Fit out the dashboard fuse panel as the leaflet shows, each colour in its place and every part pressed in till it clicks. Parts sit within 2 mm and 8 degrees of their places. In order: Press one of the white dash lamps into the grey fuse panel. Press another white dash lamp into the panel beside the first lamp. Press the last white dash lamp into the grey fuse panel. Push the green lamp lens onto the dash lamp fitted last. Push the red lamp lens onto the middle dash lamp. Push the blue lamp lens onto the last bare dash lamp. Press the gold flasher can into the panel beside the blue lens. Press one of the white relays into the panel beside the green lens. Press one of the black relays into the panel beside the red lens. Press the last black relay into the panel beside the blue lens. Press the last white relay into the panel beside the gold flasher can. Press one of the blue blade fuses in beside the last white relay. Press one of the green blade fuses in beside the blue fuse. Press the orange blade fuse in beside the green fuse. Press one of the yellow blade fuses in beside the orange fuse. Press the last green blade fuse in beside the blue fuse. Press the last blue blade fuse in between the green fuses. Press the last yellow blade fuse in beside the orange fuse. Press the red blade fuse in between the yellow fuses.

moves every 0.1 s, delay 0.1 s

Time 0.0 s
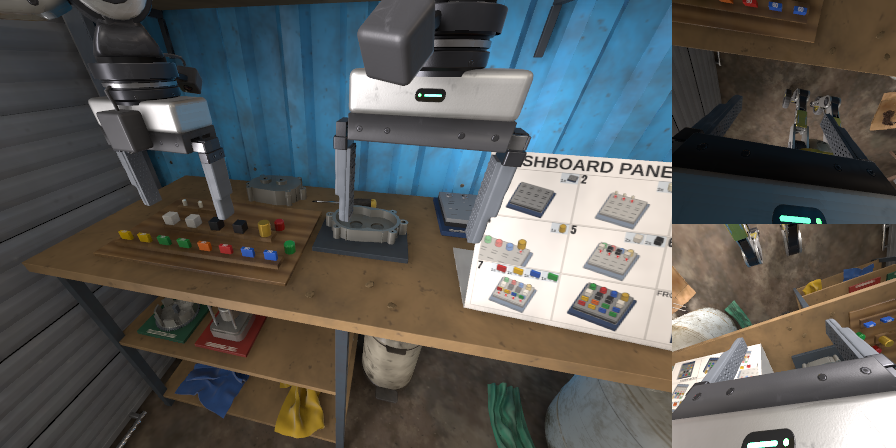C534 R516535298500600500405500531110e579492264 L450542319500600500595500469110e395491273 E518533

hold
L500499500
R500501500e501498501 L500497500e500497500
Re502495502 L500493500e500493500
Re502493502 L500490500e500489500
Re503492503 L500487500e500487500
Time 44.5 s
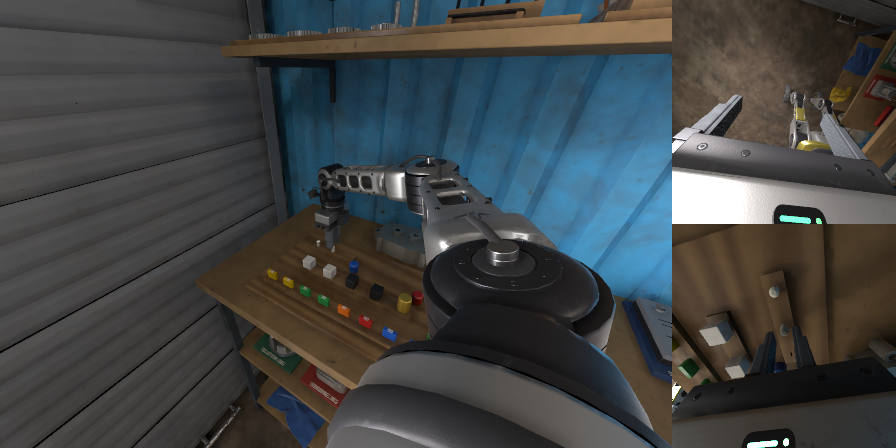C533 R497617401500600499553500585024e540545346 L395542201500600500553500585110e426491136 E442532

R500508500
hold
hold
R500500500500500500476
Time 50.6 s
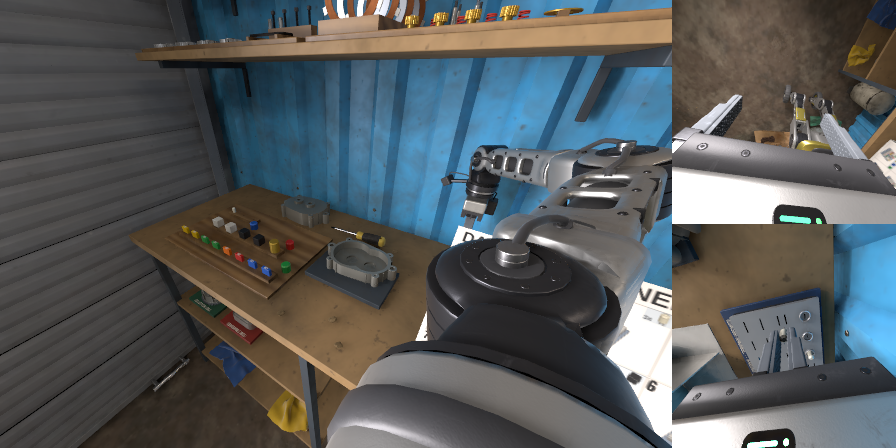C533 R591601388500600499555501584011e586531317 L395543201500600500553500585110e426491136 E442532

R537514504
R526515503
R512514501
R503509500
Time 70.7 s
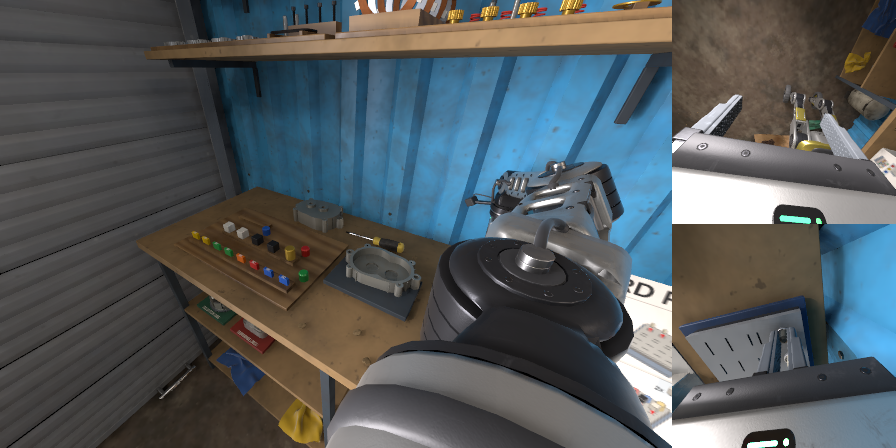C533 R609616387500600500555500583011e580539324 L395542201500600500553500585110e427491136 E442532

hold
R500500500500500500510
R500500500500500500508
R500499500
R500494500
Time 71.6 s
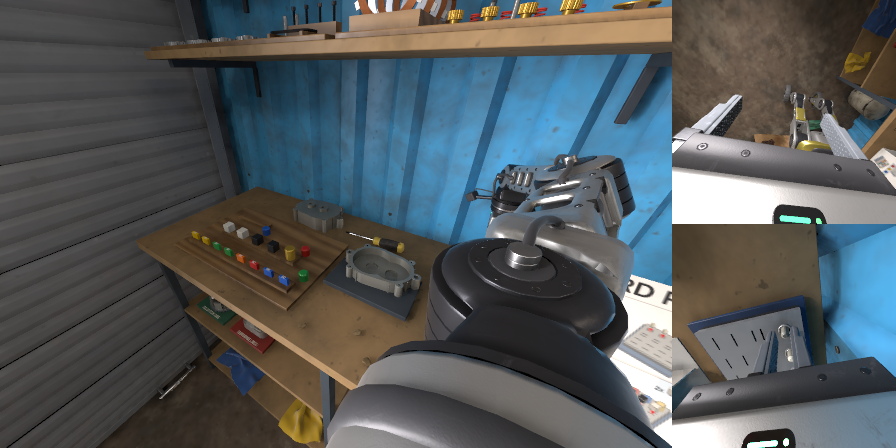C533 R606610386500600500555500583021e584533320 L395542201500600500553500585110e426491136 E442532

R454487497
R448493500
R447496502e499495500
R447497502
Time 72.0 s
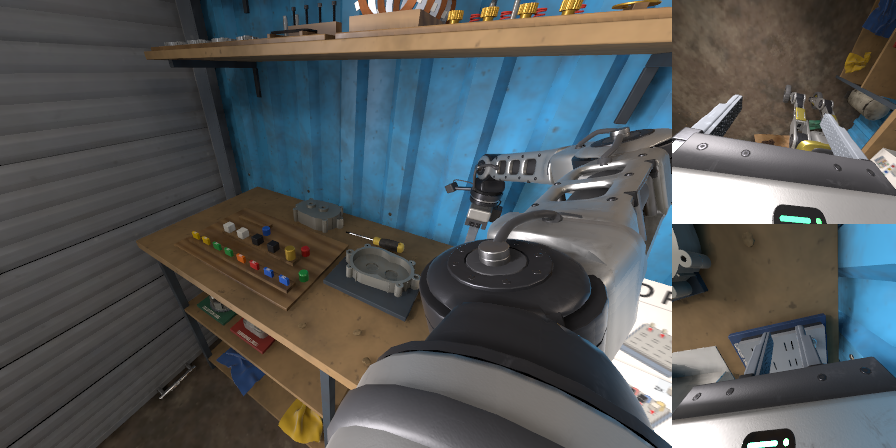C533 R586604386501600500555500583033e585527318 L395542201500600500553500585110e426491136 E442532

R446498502
R446499501500499500500
R446499500
R447500498
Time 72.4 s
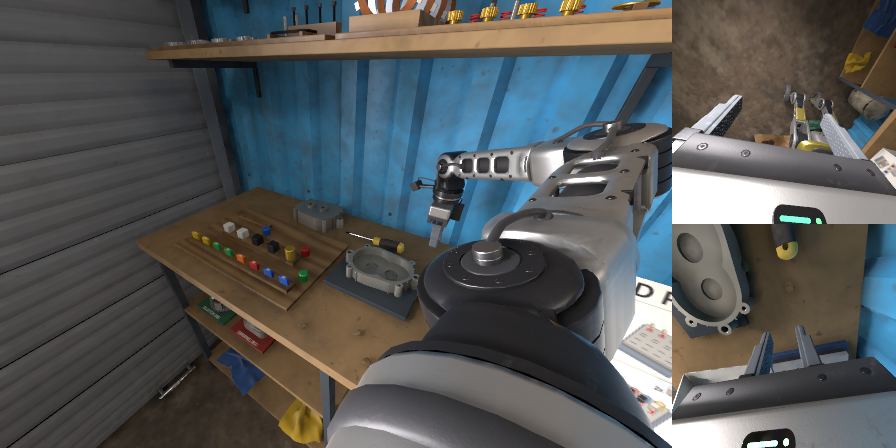C533 R565603387501600500555499584033e583526320 L395542201500600500553500585110e426491136 E442532

R447501497
R447501495e488511514
R447502494
R447502493
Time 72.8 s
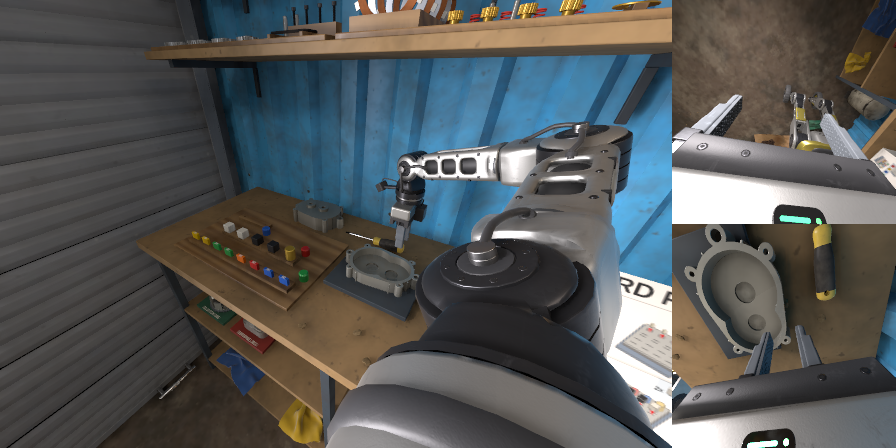C533 R539603385501600500554499584033e576530328 L395542201500600500553500585110e426491136 E442532

R448503491
R448503491
R448504490
R448505489
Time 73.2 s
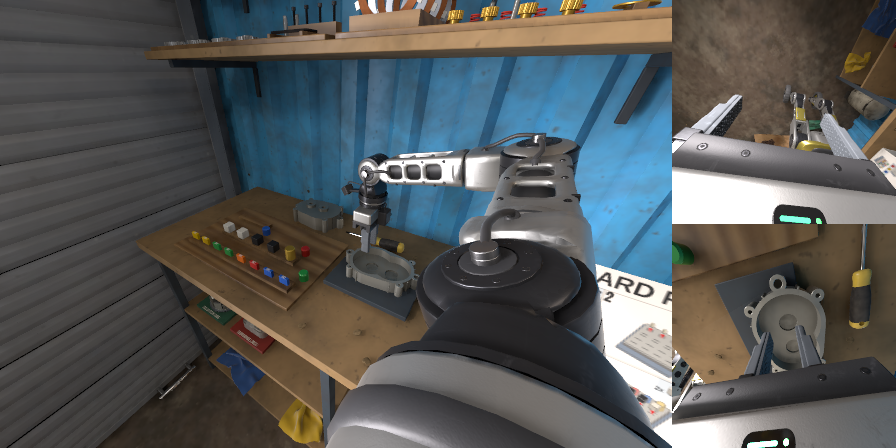C533 R519604382501600500554499584033e570533334 L395542201500600500553500585110e426491136 E442532

R448506490500499501500
R449508490
R449509490
R453511490500500500500
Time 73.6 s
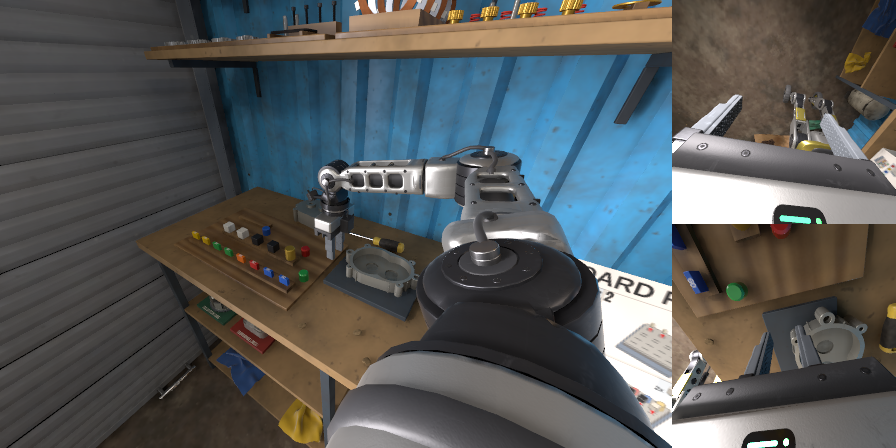C533 R493608377500600500554500584033e553542342 L395542201500600500553500585110e426491136 E442532

R459514491
R471515494
R484514496
R494510498
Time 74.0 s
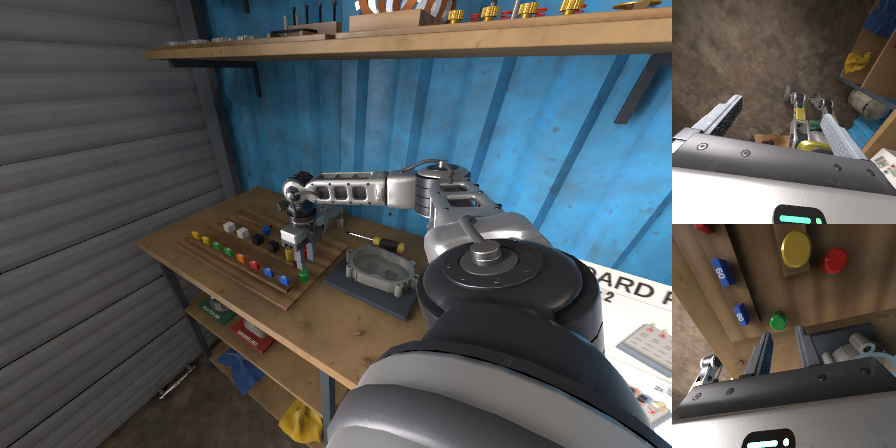C533 R479613374500600500554500584033e544546345 L395542201500600500553500585110e427491136 E442532

R499506500
hold
hold
hold
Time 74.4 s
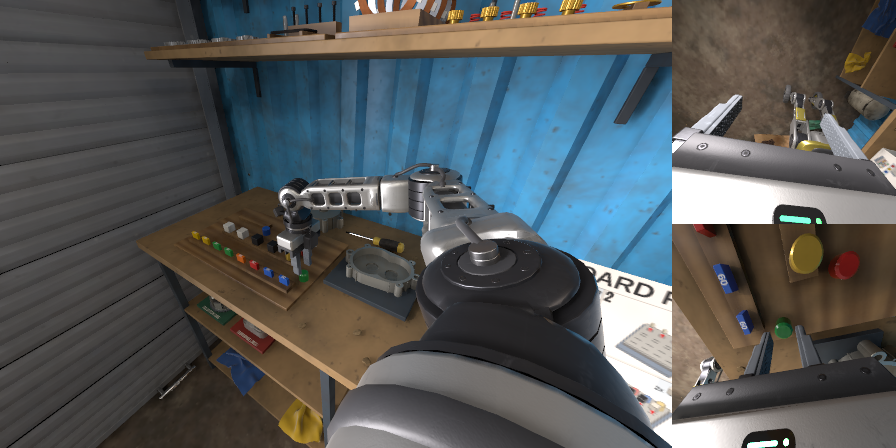C533 R477616374500600500554500584033e542548345 L395542201500600500553500585110e426491136 E442532

R500503500
R500507500
R500514500
R500518500
R500515500
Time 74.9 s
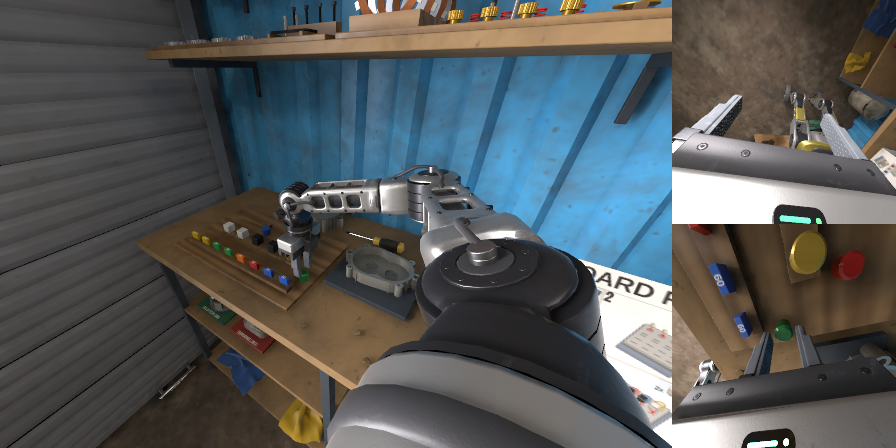C533 R477620374500600500554500584033e541549345 L395542201500600500553500585110e426491136 E442532

R500509500
R500504500
R500502500
hold
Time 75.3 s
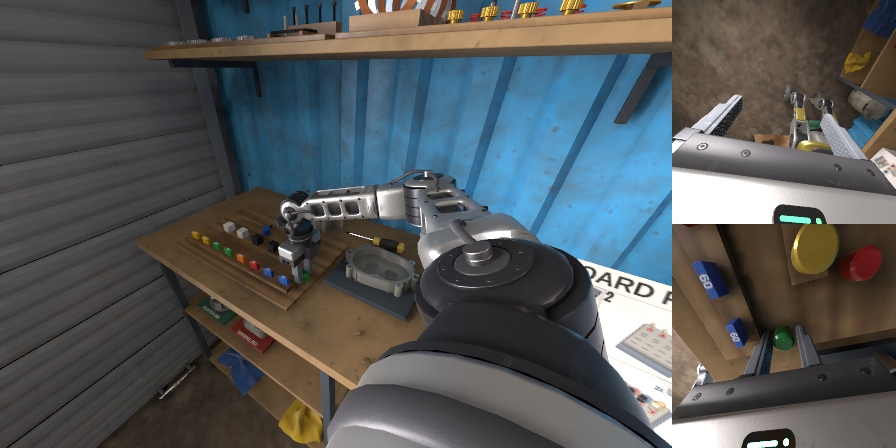C533 R477624374500600500554500584033e540550345 L395542201500600500553500585110e426491136 E442532

hold
R500500500500500500467
hold
hold
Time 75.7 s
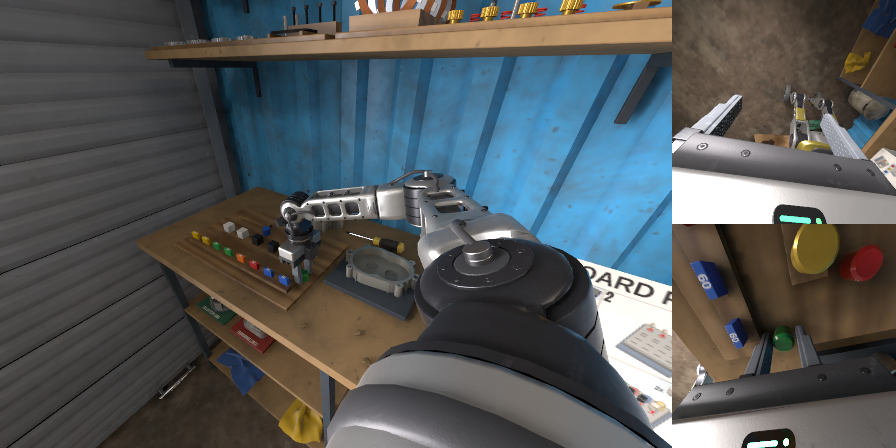C533 R477624374500600500554500584026e540550345 L395542201500600500553500585110e426491136 E442532

hold
R500498500
R500493500
R501486500
R506475501
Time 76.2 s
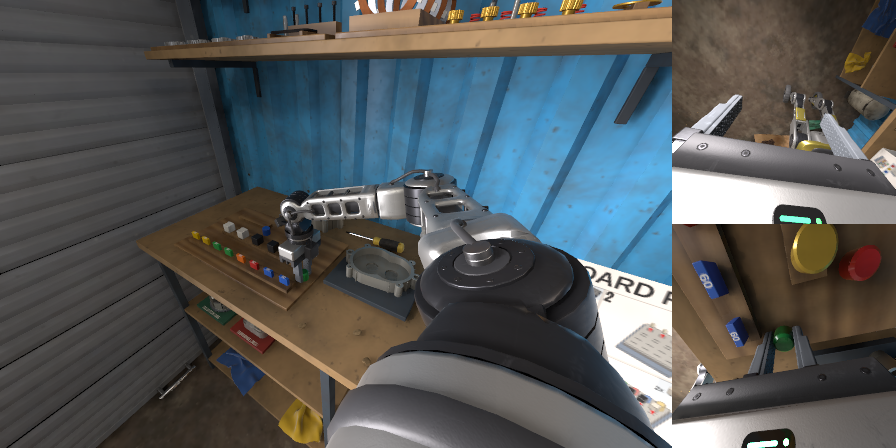C533 R477622374500600500554500584026e541549345 L395542201500600500553500585110e426491136 E442532

R515467503
R529468506
R541472509
R548479510
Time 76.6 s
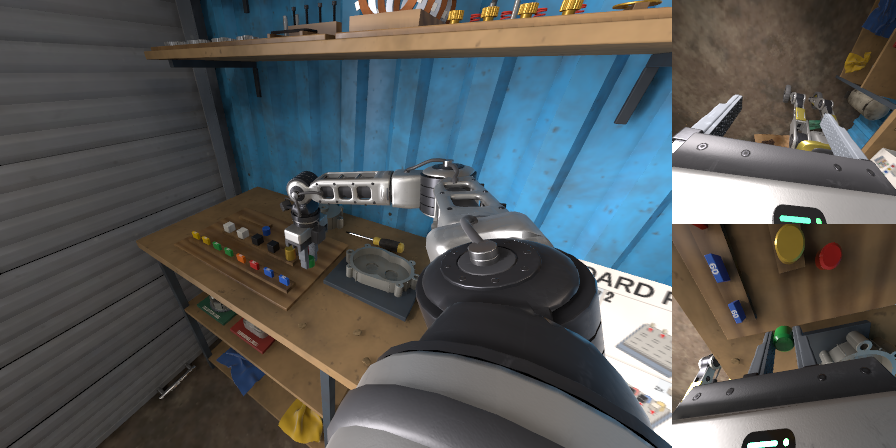C533 R484610375500600501554500584026e548544344 L395542201500600500553500585110e427491136 E442532

R551485510
R552489510
R552491510
R553494510e527487483
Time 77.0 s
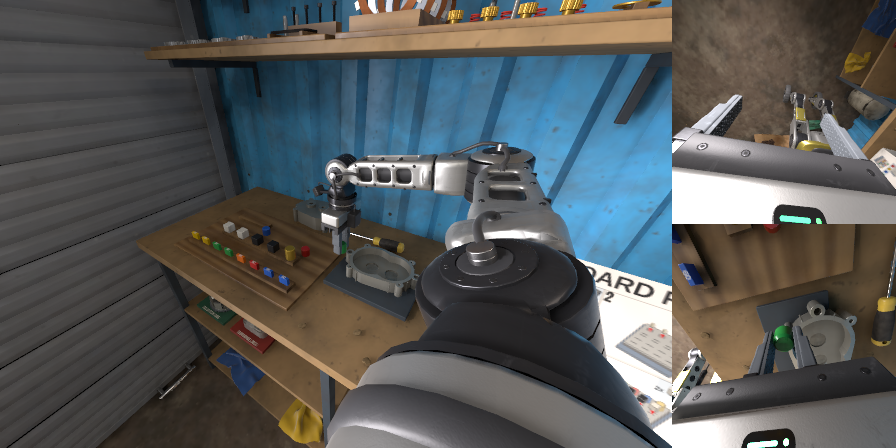C533 R506603379500600500554500584026e564536337 L395542201500600500553500585110e426491136 E442532

R554495510
R554497510
R554498509500501499500
R553499507
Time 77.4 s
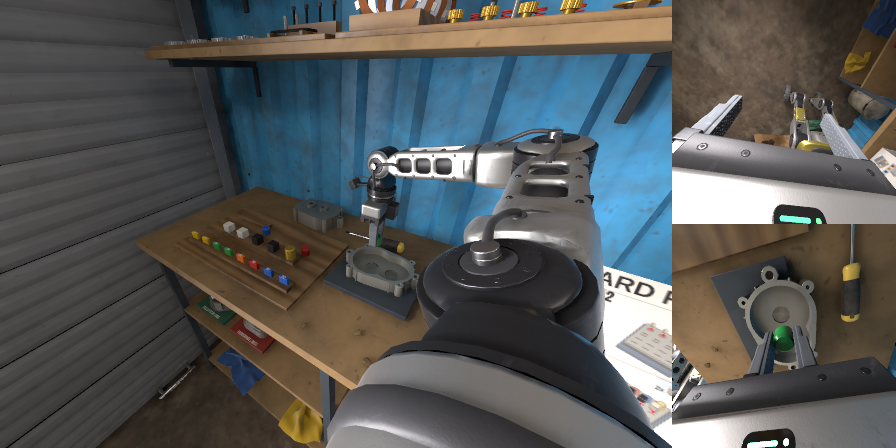C533 R529600384500600500554500584026e575530329 L395542201500600500553500585110e426491136 E442532

R554500506
R555501505e514497485
R554502503
R554503501
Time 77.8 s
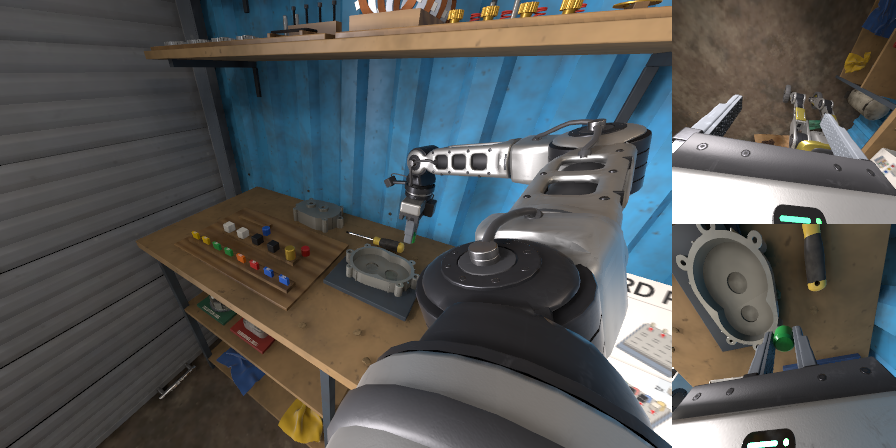C533 R556601386500600500554500584026e582527321 L395542201500600500553500585110e426491136 E442532

R555504501
R554504500
R554505499
R554507499
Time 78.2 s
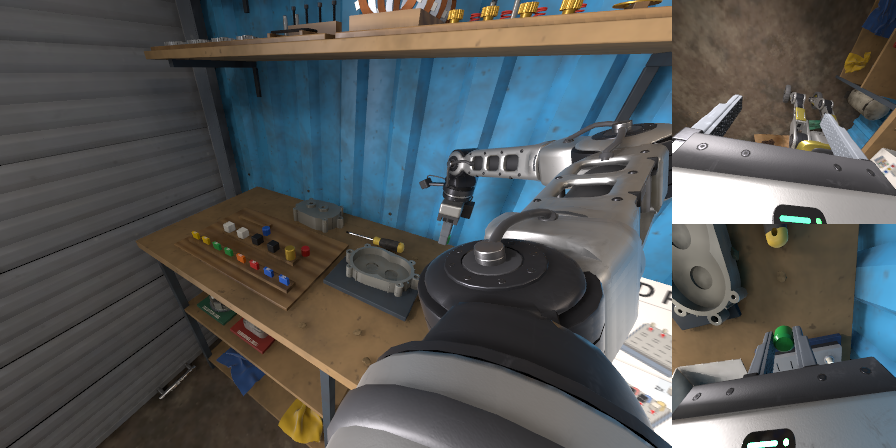C533 R580602386500600500554500584026e585526317 L395542201500600500553500585110e426491136 E442532

R553509499e501511502
R548510501e498516506
R542511502500501500500
R529512503
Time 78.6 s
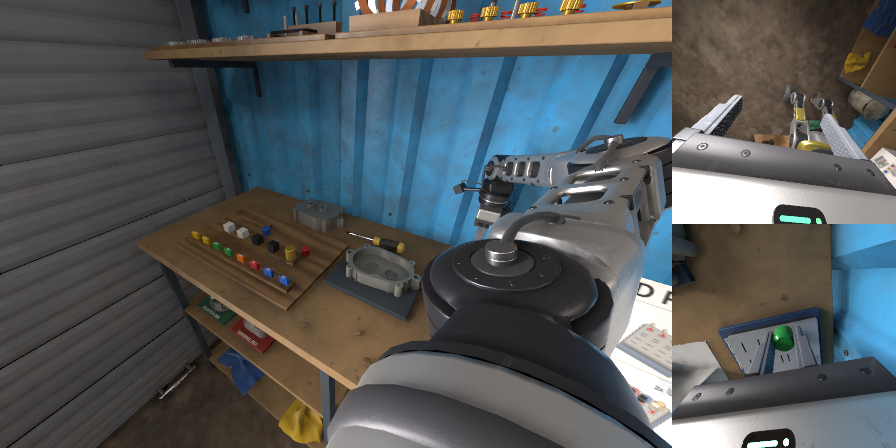C533 R602607386500600500555500584026e584533320 L395542201500600500553500585110e426491136 E442532

R517511503
R507507502
R502504501
hold
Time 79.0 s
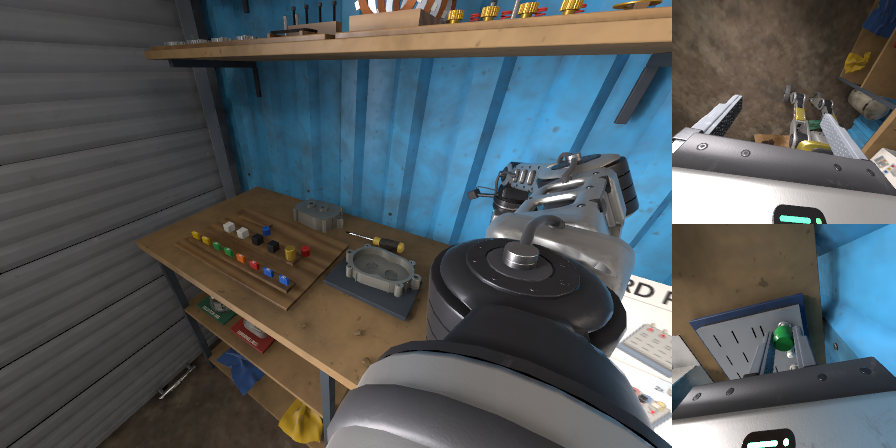C533 R609611387500600500555500583026e581536323 L395542201500600500553500585110e426491136 E442532

hold
hold
R500506499
R500511500
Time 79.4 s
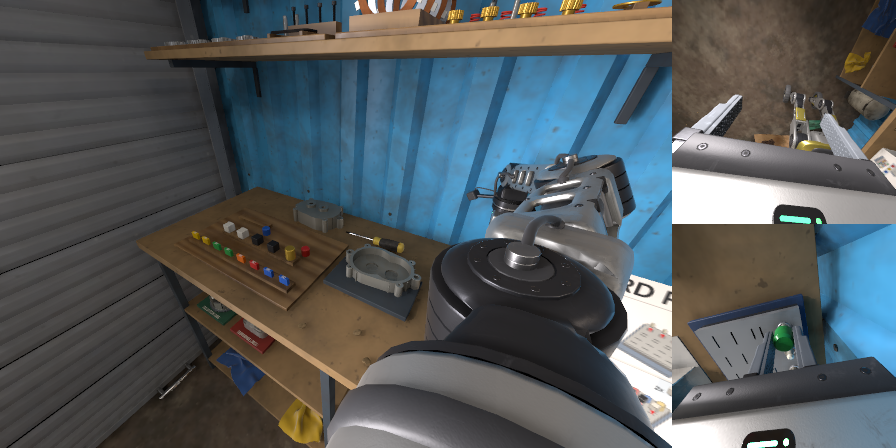C533 R609612387500600500555500583026e581537323 L395542201500600500553500585110e426491136 E442532

R500510501
R500506501500499500500
R500504500
R500503500
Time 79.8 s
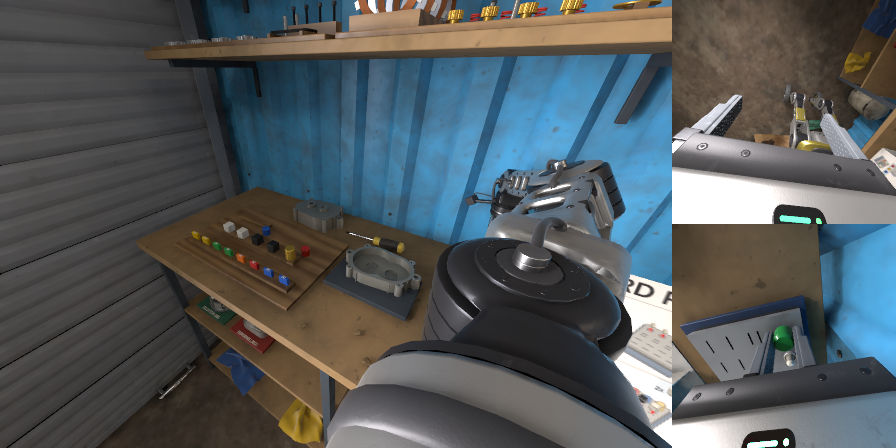C533 R609615387500600500555500584026e580539324 L395542201500600500553500585110e426491136 E442532

hold
hold
R499503500
R498503500
hold
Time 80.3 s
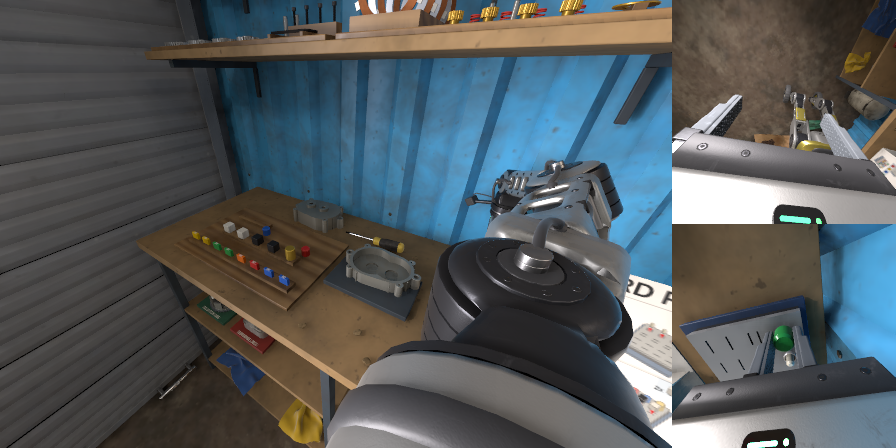C533 R609615387500600500555500584026e580539325 L395542201500600500553500585110e427491136 E442532

R499502499
hold
hold
hold
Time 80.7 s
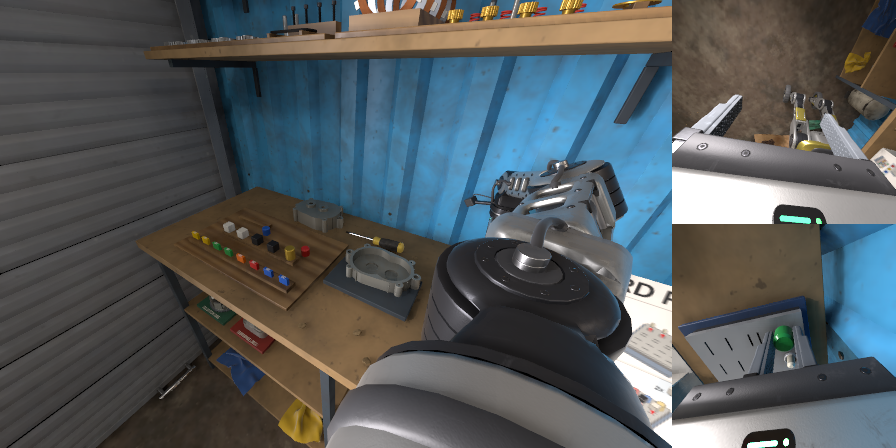C533 R608616387500600500555500584026e581539324 L395542201500600500553500585110e426491136 E442532

R500504500
R500507500
R500508500
R500510500
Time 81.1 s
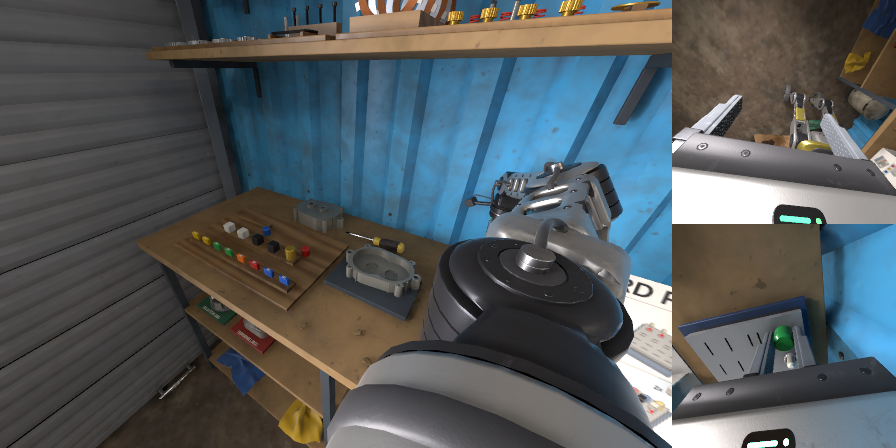C533 R609616387500600500555500584026e580540325 L395543201500600500553500585110e427491137 E442532

hold
hold
R499505500
R499500500
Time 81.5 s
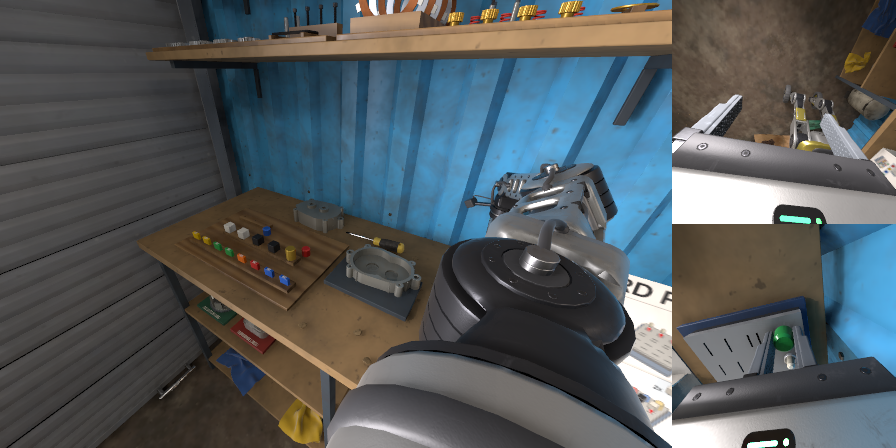C533 R609616387500600500555500584026e580540326 L395543201500600500553500585110e427491137 E442532

R499499500
hold
hold
hold
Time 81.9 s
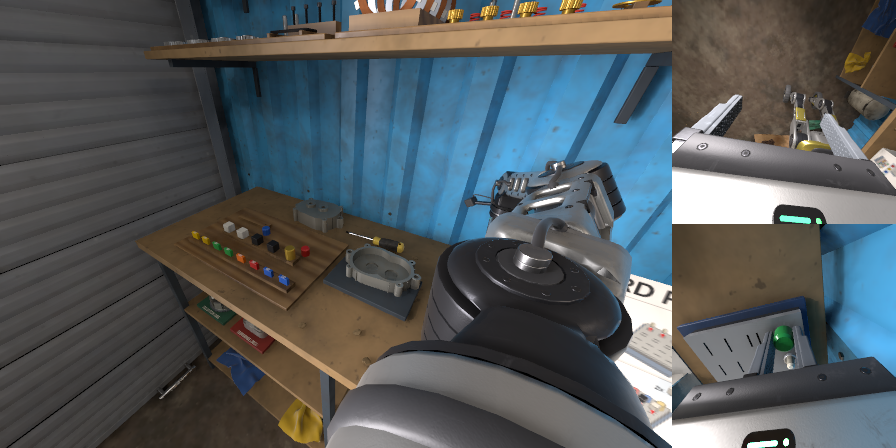C533 R609616387500600500555500584026e580539324 L395542201500600500553500585110e426491136 E442532

R499499500500500500510
R499499500500500500508
hold
hold
hold
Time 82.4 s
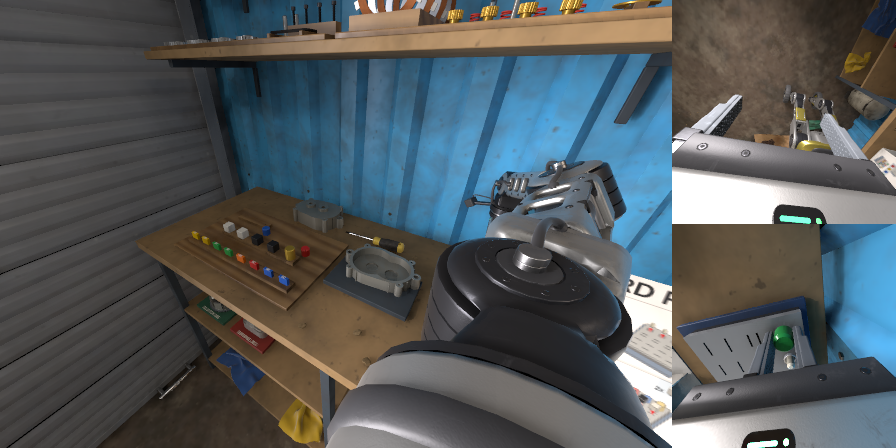C533 R609616387500600500555500584026e580539324 L395542201500600500553500585110e426491136 E442532

hold
hold
hold
R501497500
R501490500
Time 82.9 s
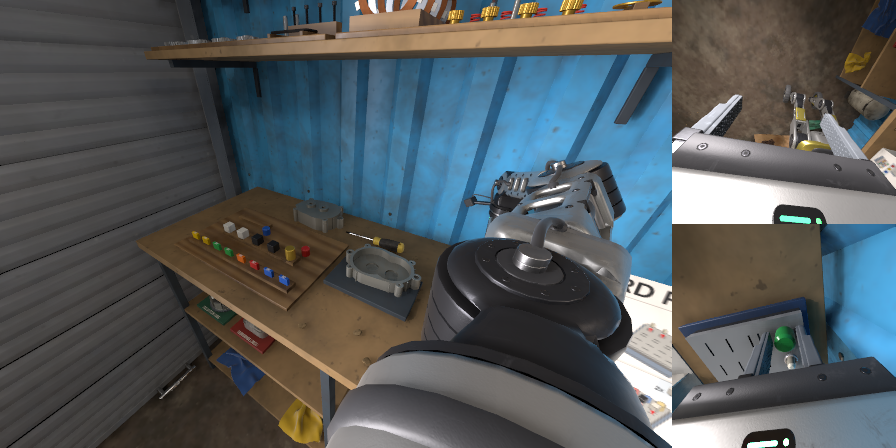C533 R608616387500600500554500584034e580539324 L395542201500600500553500585110e426491136 E442532

R499481498
R494470498
R482468498
R464474498
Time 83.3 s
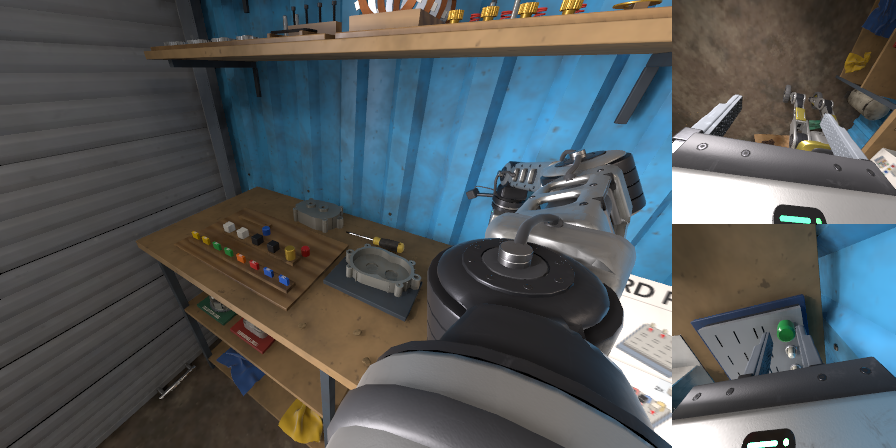C533 R606606387500600500555500584034e584531320 L395542201500600500553500585110e426491136 E442532

R451482499e507484489
R446490503
R445495506
R445498507
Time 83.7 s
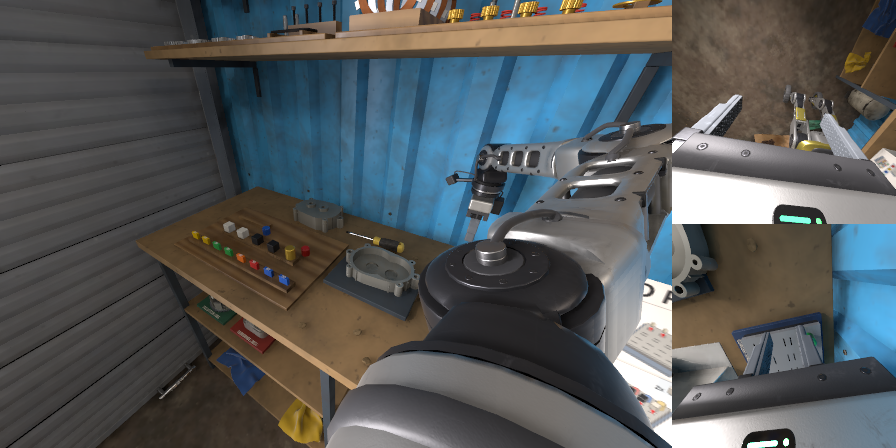C533 R585598387501600500554499584034e585525318 L395542201500600500553500585110e426491136 E442532

R445500508
R445502507
R445503507
R445504507e485513518
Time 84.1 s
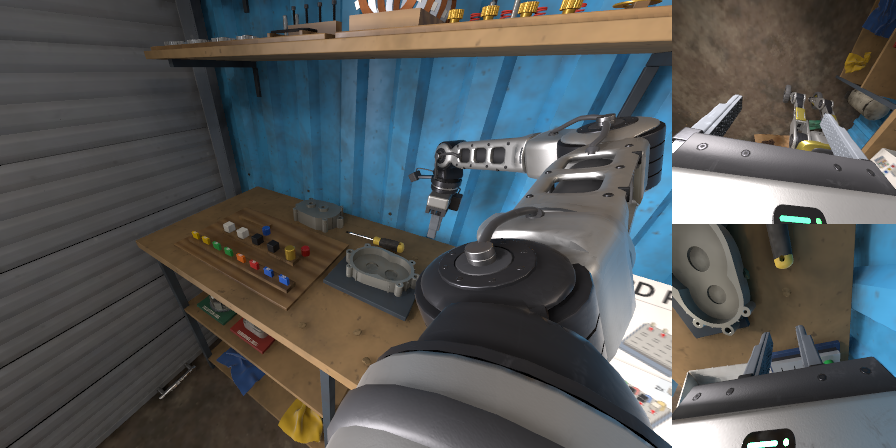C533 R561598390501600500555500584034e579526324 L395542201500600500553500585110e427491136 E442532

R445505507
R445505507
R446506507
R446506507
